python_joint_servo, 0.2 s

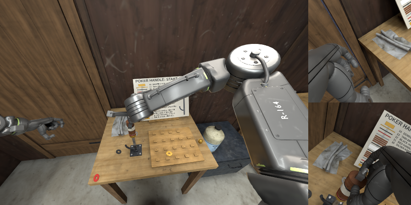R joints 117 21 -111 121 65 -67 121, 464 27 258, 3 26 -96, 99 -13 -1, 16, tips 14 18 91, 14 57 92, 5 37 57, -8 35 50, -18 34 46. L joints 84 79 -89 93 110 -49 -3, 524 370 201, -9 -33 -94, -97 25 0, 25, tips 13 -13 91, 14 -65 92, 5 -36 62, -8 -33 56, -18 -33 50. Torso joints 719. Base. Camera 138 -16 621, 76 -16 -62, -21 -98 0
right.servo_j([2.039, 0.371, -1.939, 2.107, 1.126, -1.175, 2.106])
right.gripper.move(0.016)
right.move_thumb(0.014, 0.018, 0.091)
right.move_index(0.014, 0.057, 0.092)
right.move_middle(0.005, 0.037, 0.057)
right.move_ring(-0.008, 0.035, 0.050)
right.move_little(-0.018, 0.034, 0.046)
left.servo_j([1.462, 1.376, -1.551, 1.622, 1.926, -0.849, -0.049])
left.gripper.move(0.025)
left.move_thumb(0.013, -0.013, 0.091)
left.move_index(0.014, -0.065, 0.092)
left.move_middle(0.005, -0.036, 0.062)
left.move_ring(-0.008, -0.033, 0.056)
left.move_little(-0.018, -0.033, 0.050)
torso.move(0.719)
base.move(0.000, 0.000, 0.000)

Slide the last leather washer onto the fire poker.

right.servo_j([2.047, 0.409, -1.943, 2.134, 1.125, -1.170, 2.091])
right.gripper.move(0.024)
right.move_thumb(0.013, 0.014, 0.091)
right.move_index(0.013, 0.064, 0.092)
right.move_middle(0.005, 0.037, 0.059)
right.move_ring(-0.008, 0.035, 0.052)
right.move_little(-0.017, 0.034, 0.046)
left.servo_j([1.462, 1.377, -1.551, 1.624, 1.925, -0.849, -0.048])
left.gripper.move(0.026)
left.move_middle(0.005, -0.037, 0.061)
left.move_ring(-0.009, -0.033, 0.056)
